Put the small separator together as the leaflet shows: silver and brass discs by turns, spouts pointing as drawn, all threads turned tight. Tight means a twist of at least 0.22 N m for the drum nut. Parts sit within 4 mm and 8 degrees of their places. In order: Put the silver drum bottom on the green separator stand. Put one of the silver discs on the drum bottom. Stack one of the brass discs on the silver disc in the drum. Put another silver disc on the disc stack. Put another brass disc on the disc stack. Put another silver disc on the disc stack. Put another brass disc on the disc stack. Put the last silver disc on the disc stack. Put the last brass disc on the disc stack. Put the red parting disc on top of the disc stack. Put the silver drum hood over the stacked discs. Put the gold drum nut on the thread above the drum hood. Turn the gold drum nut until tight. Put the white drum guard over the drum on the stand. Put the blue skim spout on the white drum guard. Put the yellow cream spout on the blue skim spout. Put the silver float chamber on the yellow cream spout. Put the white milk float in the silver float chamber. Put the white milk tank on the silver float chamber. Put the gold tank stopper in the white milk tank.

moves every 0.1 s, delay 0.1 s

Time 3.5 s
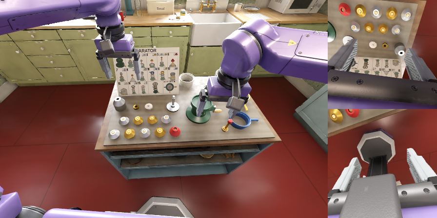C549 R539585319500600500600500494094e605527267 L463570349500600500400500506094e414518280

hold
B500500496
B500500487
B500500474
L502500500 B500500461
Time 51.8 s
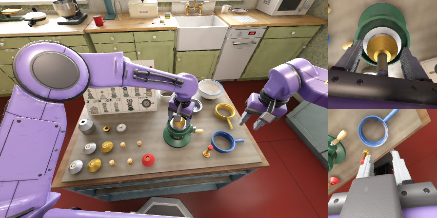C549 R578606323500600500591500459040e624545252 L515625340500600501411499546075e451535301

L452476482499520500500e446480490
L437489477499528500500e433486491
L430499476499533500500e426494490
L427506477499536500500e424502489
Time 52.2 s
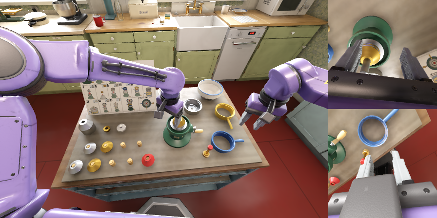C549 R578606323500600500591500459040e624545252 L500618336500600501423500564075e437528298

L426510479500538500500e423510486
L425513481500538500500e423517483
L424515484500538501500e425523479
L424516486499538501500e427529475
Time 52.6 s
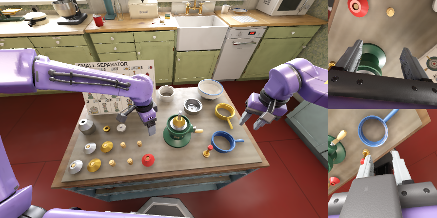C549 R578606323500600500591500459040e624545252 L477621329501600501454500589075e412530294

L424517488499538501500e429535470
L424517489500538501500e431540463
L424518490500538501500e435546458
L424518490500538501500e441551452
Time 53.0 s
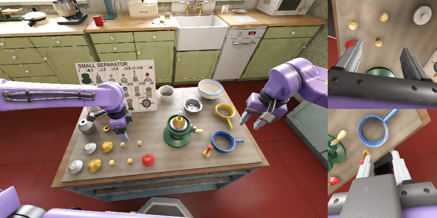C549 R578606323500600500591500459040e624545252 L453626325501600500493500600075e389540284

L424519490500538501500e447559447
L425520490500538501500e455566443
L426522490500538501500e465573442
L428525491500534501500
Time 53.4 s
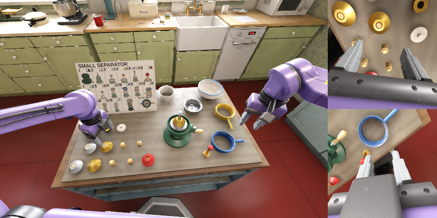C549 R578606323500600500591500459040e624545252 L430631323501600501534499594075e371557268

L433528491499528501500
L445530492499520502500
L459531494499513502500
L475523496
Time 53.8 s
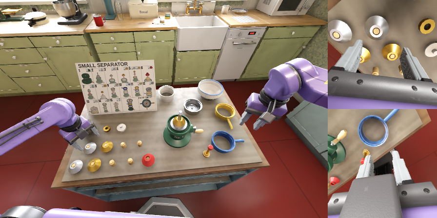C549 R579606323500600500591500459040e624545252 L410639320501600500560499580075e365581251

L487514498
hold
hold
hold
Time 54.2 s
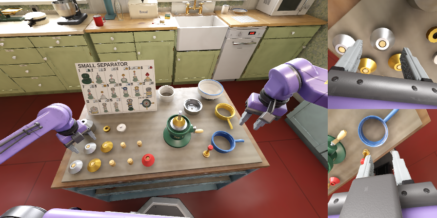C549 R578606323500600500591500459040e624545252 L406644320500600500563500578075e365587246

hold
L500509500
L501518500
L501526500
L500528500
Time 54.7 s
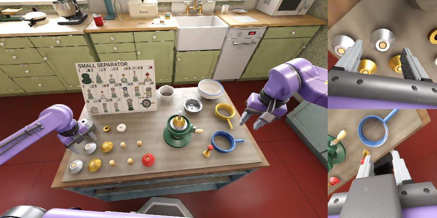C549 R578606323500600500591500459040e624545252 L406646320500600499563500578075e365587247

L500525500501501500500
L500520500
L500513500
hold
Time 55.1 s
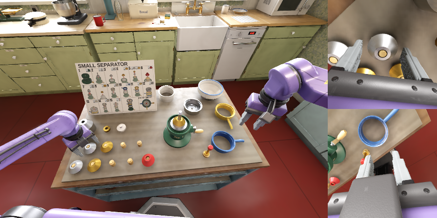C549 R578606323500600500591500459040e624545252 L406654320500600500564500577075e365585248

hold
L500500500500500500460
L500500500500500500460
L500499500500500500460
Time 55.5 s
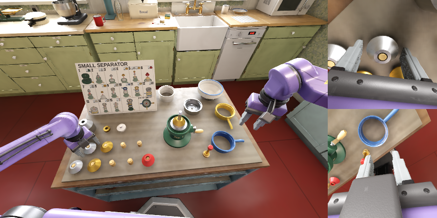C549 R578606323500600500591500459040e624545252 L406656320500600500564500577061e365585248

L500500500500500500490
L500500500500500500490
L500500500500500500490
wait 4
L500484500
L503468500
L515454502
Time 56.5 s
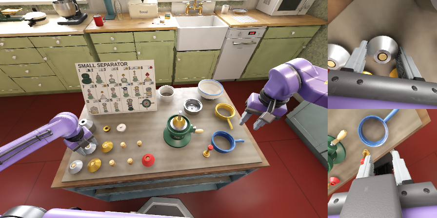C549 R578606323500600500591500459040e624545252 L406655320500600500564500577057e365585248

L530450505
L545453509
L556459511
L563465511
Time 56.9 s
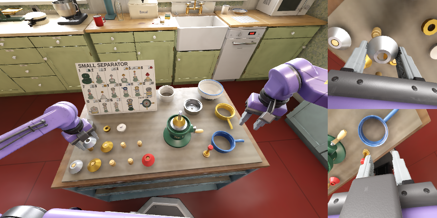C549 R579606323500600500591500459040e624545252 L413641321500600501564500577057e365578253

L567469511
L569472511e539438553
L570474512e544448550
L571474512e548456547
